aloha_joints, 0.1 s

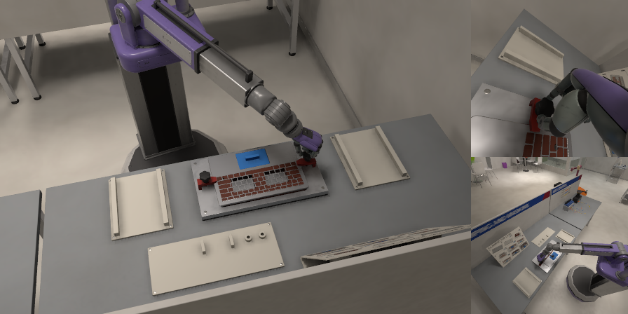R joints -23 83 198 28 -57 -51, 703 369 92, -1 0 -100, 44 90 -1, 12, tips 15 23 122, 16 68 123, 7 33 71, -8 29 64, -18 31 57. Torso joints 701. Base. Camera 1583 -180 1283, -62 20 -76, 36 93 -4
[-0.400, 1.442, 0.198, 0.491, -0.993, -0.885, 0.13, 0.015, 0.023, 0.122, 0.016, 0.068, 0.123, 0.007, 0.033, 0.071, -0.008, 0.029, 0.064, -0.018, 0.031, 0.057, 0.701, 0.000, 0.000, 0.000]

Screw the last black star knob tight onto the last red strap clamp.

[-0.464, 1.436, 0.169, 0.154, -0.809, -0.254, 0.00, 0.016, 0.037, 0.118, 0.018, 0.054, 0.120, 0.007, 0.033, 0.070, -0.008, 0.029, 0.063, -0.017, 0.031, 0.057, 0.701, 0.000, 0.000, -0.001]
